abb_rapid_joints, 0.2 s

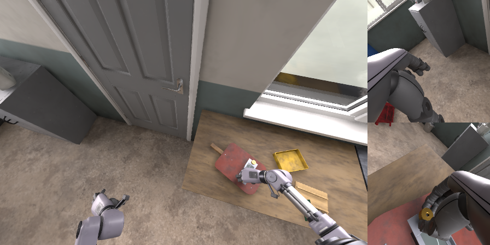R joints -35 40 101 77 -49 -81, 202 -375 57, 1 -1 -100, 42 91 0, 17, tips 15 30 124, 22 62 126, 5 61 124, -12 42 56, -28 39 51. L joints -32 26 130 164 75 -107, 294 324 179, 13 2 -99, -61 -79 -9, 96, tips 15 12 123, 26 -105 124, 5 -106 125, -16 -106 122, -40 -102 103. Torso joints 659. Base. Head -15 63. Camera 221 -17 953, 44 -12 -89, -26 -97 0
T_ROB_R: MoveAbsJ [-34.9,39.8,101.2,76.7,-49.3,-81.1], vmax, fine, tool0;
T_ROB_R: g_MoveTo 17.2;
T_ROB_R: Set_thumb [15.2,29.5,123.9];
T_ROB_R: Set_index [21.8,62.4,125.8];
T_ROB_R: Set_middle [5.0,61.1,124.4];
T_ROB_R: Set_ring [-11.7,42.0,56.5];
T_ROB_R: Set_little [-27.5,39.1,51.0];
T_ROB_L: MoveAbsJ [-31.7,25.8,129.6,163.8,75.4,-106.8], vmax, fine, tool0;
T_ROB_L: g_MoveTo 96.0;
T_ROB_L: Set_thumb [15.0,12.0,123.1];
T_ROB_L: Set_index [25.9,-105.4,124.4];
T_ROB_L: Set_middle [5.0,-106.2,125.3];
T_ROB_L: Set_ring [-16.1,-106.4,121.7];
T_ROB_L: Set_little [-39.7,-102.0,103.2];
Set_torso [659.3];
Set_base [0.0,0.0,0.0];
Set_head [-14.9,62.9];

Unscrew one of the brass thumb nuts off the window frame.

T_ROB_R: MoveAbsJ [-24.6,36.4,95.5,73.6,-74.2,-102.7], vmax, fine, tool0;
T_ROB_R: g_MoveTo 2.4;
T_ROB_R: Set_thumb [16.7,50.0,117.1];
T_ROB_R: Set_index [20.8,49.4,121.6];
T_ROB_R: Set_middle [5.0,53.3,121.7];
T_ROB_R: Set_ring [-11.4,41.2,56.9];
T_ROB_R: Set_little [-27.3,39.2,50.9];
T_ROB_L: MoveAbsJ [-31.7,26.1,129.7,164.0,75.5,-106.7], vmax, fine, tool0;
Set_base [-0.1,-0.1,0.0];
